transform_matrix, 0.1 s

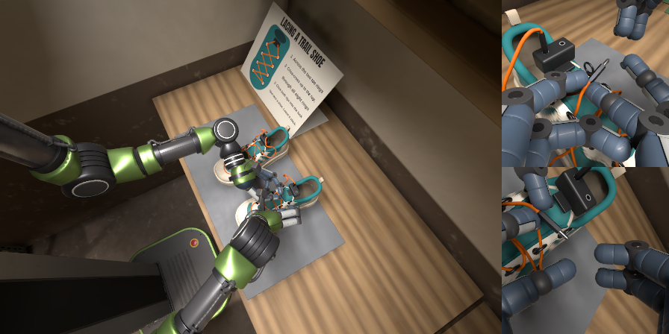R 531 -44 144, 79 5 -61, 55 -51 66, 14, tips 0 -16 130, 12 15 131, -12 15 131. L 527 20 134, 56 -71 -43, -79 -61 -2, 0, tips 0 8 145, 12 -6 145, -12 22 98. Base. Camera 361 -136 800, 19 37 -91, 89 -45 0
right matrix: 0.279 0.545 0.791 0.531 0.857 -0.512 0.051 -0.044 0.433 0.664 -0.610 0.144; gripper: 0.014; thumb: 0.000 -0.016 0.130; index: 0.012 0.015 0.131; middle: -0.012 0.015 0.131
left matrix: 0.249 -0.791 0.559 0.527 -0.354 -0.611 -0.708 0.020 0.901 -0.022 -0.432 0.134; gripper: 0.000; thumb: 0.000 0.008 0.145; index: 0.012 -0.006 0.145; middle: -0.012 0.022 0.098
base: 0.000 0.000 0.000

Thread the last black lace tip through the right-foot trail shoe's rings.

right matrix: 0.295 0.657 0.694 0.541 0.815 -0.552 0.176 -0.049 0.498 0.513 -0.699 0.138; middle: -0.012 0.014 0.131
left matrix: 0.213 -0.770 0.601 0.530 -0.476 -0.619 -0.625 0.021 0.853 -0.153 -0.499 0.134; index: 0.012 -0.004 0.145; middle: -0.012 0.021 0.098
